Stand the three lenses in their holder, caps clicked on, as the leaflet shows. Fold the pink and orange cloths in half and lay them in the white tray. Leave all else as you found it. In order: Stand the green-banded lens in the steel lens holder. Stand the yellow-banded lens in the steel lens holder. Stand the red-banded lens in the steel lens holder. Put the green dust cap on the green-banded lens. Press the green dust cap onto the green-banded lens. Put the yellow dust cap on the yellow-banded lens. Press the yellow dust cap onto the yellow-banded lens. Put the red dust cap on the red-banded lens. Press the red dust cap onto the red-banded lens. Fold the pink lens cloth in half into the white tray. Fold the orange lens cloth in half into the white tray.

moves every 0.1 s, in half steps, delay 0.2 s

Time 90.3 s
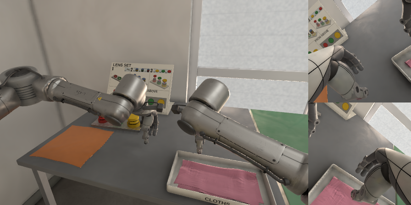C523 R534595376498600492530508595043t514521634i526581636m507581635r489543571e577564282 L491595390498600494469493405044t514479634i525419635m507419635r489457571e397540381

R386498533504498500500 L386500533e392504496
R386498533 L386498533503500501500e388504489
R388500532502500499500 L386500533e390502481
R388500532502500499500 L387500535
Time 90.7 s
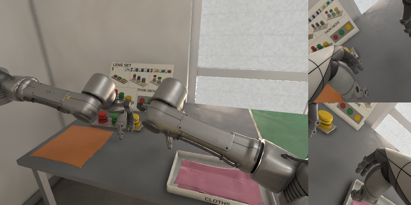C523 R510595384498600495530506595043t514521634i526581636m507581635r489543571e567566299 L467595398499600495469495405044t514479634i525419635m507419635r489457571e372541382

R388498532 L389500534501498502500
R388498532504500500500 L389498534503498501500
R391500533 L389498534
R390500531e411492558 L390498531502500499500e407494447
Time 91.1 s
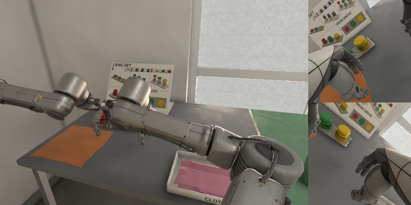C523 R486595391499600495530505595043t514521634i526581636m507581635r489543571e552566316 L443595406499600497470496405044t514479634i525419635m507419635r489457571e349541376

R390498531504498500500e410490552 L391498533502500499500
R392498530e407492547 L391498533
R392500532e399494544 L390500531503500501500
R391500533503500501500e397490536 L390500531
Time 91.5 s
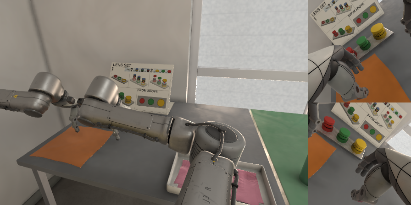C523 R462595399500600497529503596043t514521634i526581636m507581635r489543571e533564329 L419595413500600498470498405044t514479634i525419635m507419635r489457571e327540365

R390498531504500500500e398466529 L392496532
R405498525e409464521 L406498527502498499500
R427496520e423474513 L425496521
R457498513 L455496513503500501500
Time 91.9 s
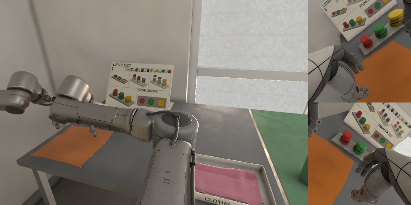C523 R438596406500600498529502596043t514521634i526581636m507581635r489543571e511560337 L396596421500600499470499405044t514479634i525419635m507419635r489457571e313538351

L484496504
hold
hold
hold
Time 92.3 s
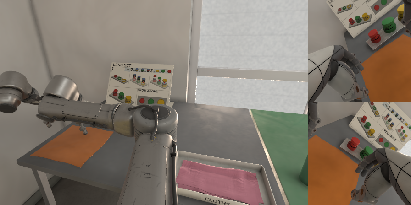C523 R430596409500600499529501596043t514521634i526581636m507581635r489543571e500557339 L387595423500600500470500405044t514479634i525419635m507419635r489457571e308538345

R498498496
hold
R503498496 L505498497
hold
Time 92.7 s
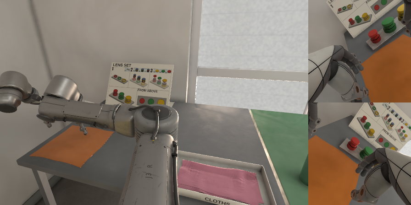C523 R430596409500600499529501596043t514521634i526581636m507581635r489543571e500557339 L387595423500600500470500405044t514479634i525419635m507419635r489457571e308538345

hold
hold
R501514497502500499500 L500514496e500498504
R503532496 L501534493e502502508
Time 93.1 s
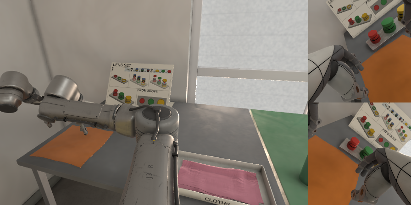C523 R431596409500600499529501596043t514521634i526581636m507581635r489543571e501557339 L388596423500600500470500405044t514479634i525419635m507419635r489457571e308538345

R502550495 L501554493
R503560494 L503562492502500499500
R504554495503500501500 L501556493
R503542496 L500544491502500499500
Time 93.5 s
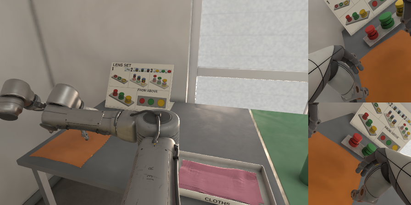C523 R431604408500600500529500596043t514521634i526581636m507581635r489543571e501560339 L388604423500600500470500405044t514479634i525419635m507419635r489457571e308539346

R502530495 L499532494
R502524495 L500524496
R501522497 L501520497
R501520497 L501520497
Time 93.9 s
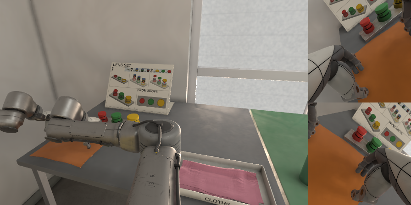C523 R431613408500600501529499596043t514521634i526581636m507581635r489543571e502567339 L388613422500600501470501405044t514479634i525419635m507419635r489457571e307542347

R501510497 L501510497
hold
hold
Rt500501501i500497500m500498500 Lt500498500i500502500m500502500
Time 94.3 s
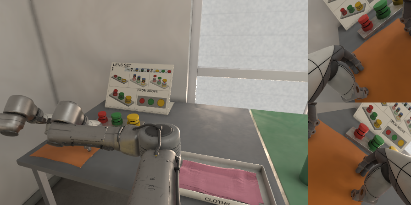C523 R431616408500600501529499596043t514522634i526581636m507581635r489543571e502569338 L388616421500600501470501405044t514479634i526419636m507419635r489457571e308544348

R502504499t501504501i500494500m500495500 L501506497t501494500i500506500m500505500
Rt501508500i500491500m500491500 Lt501491500i500509500m500508500
R502506499t502511500i500489500m500489500 L501508497t502488500i500512500m500510500
R502506499t502513500m500489500 L502508499t502487500i500513500m500511500
Rt500501500i500494500m500494500 Lt502486499i500507499m500505500
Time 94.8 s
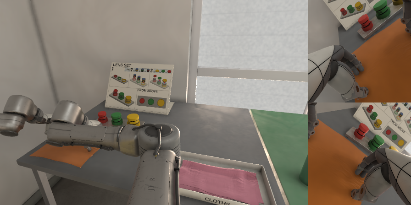C523 R431616408500600501529499596035t514523635i526574636m507575635r489543571e502569338 L388616421500600501470501405037t514478635i526424636m507425635r489457571e308544348

Ri500495500m500494500 Lt502491499i500506499m500505500
Rt502517496i499493498m499494498r500500499 L503508501t502489499
Rt503531491i498488495m499489495r500500497 Lt502487497i499504499m499503499
Rt505541485i497485493m499486492 L503506501t503473493i498509497m499508496r500500497
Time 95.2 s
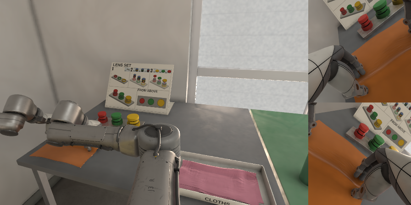C523 R431616408500600501529500596026t514524635i526566636m507566636r489543571e502569338 L387616421500600500470500405026t514476636i526434635m507434635r489457571e308544348

Rt503530488i498489496m499490495r500500497 Lt504463487i498514495m499513494
R502502499t501518493i499492498m499494498r500500497 L503502501t503470490i499510497m500510496r500500497
Rt501516494i499493498r500500497 L501500497t501486494m500505498r500500497
R504504498t501514495i499493498r500500497 L498504496t500490496i499506498m500502499r500500497
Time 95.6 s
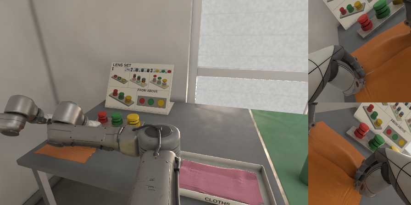C523 R431617408500600501529499596000t518543631i524558633m506559632r489543568e502569338 L388616422500600501470501405000t518456631i525441633m506443631r489457569e308544348

Rt500510497i499494499m500496499r500501497 L498506496t500493498i499505499m500502500r500500497
Rt500505499i500496500m501498500r500501497 Lt499497500i499504500m500500501r500499497
Rt499502500i500498500m501499501r500501497 L499508498t499500501i499503500m500499501r500499497
Rt499501501m501500501r500501498 Lt499502501i500502500m500499501r500499497
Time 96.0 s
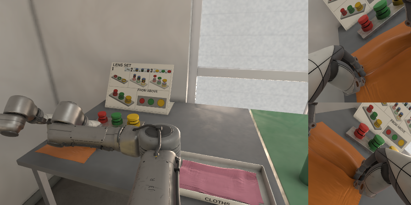C523 R431616408500600501529499596000t518543632i524558634m506559633r489544564e502569338 L388616422501600502470502405000t518455631i525441634m507443632r489456565e308544348

Rt499499501i501500500m500501501r500502499 Lt499503501i500501500m500499501r500499498
Rt499498501r500501501 L496510497t499503501m500499501r500499500
Rt499497501m500501501r500500503 Lt499503501i500499501m500499501r500500502
Rt499496501r500499504 Lt499503501m500499501r500501504
Ri500501501r500499504 Lm500499501r500501504
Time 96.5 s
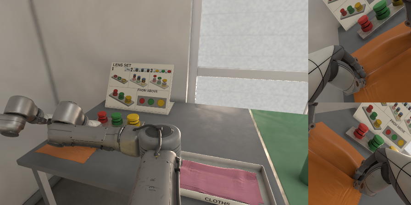C523 R431616408500600501529499596000t517543632i526558635m507559634r489546561e502569338 L388616422501600502470502405000t517458633i525442634m506441634r489455562e308544348

Rm500501501r500499503 Lt499503501r500501504
Rt499496502r500499503
R499506498 Lr500500502
Rr500500502 L496508497r500500502
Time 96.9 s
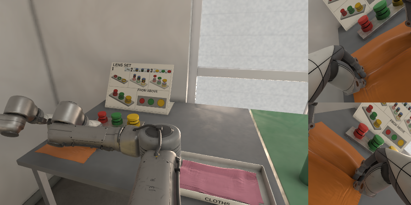C523 R431616408500600501529499596001t517541633i525558635m507559634r489545566e502569338 L388616422501600502470502405001t517459633i525442635m506441634r489456566e308544348

Rt499498501i500501501
R501506497r500500501 L496510497t499503501
hold
Ri501500500m500499500r500499501 Lr500500501
hold
Rr500500501
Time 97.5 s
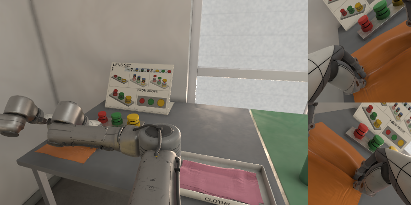C523 R431616408500600501529499596001t517541634i526557635m507559635r489543570e502569338 L388616422501600502470502405001t517459633i525442635m506441634r489456570e308544348

Rt499500500i500499500m500499500 Lt499502500
R499504498t500504499i499497499m500497499r500501498 Lt500497500i500501500m500502500r500500498
Rt500505499r500500497 L496508497t500497499m500502499r500500497
R499502498i499497499r500500497 L496506497t500497499r500500497
R501496497m500497499r500500497 L496500497t500496499i500502499m500502499r500500497
R501478497i499496499m500496499r500500497 L496482497t500496499r500500497
R500458500499502498500t500506498r500500497 L496460497t500496499r500500497
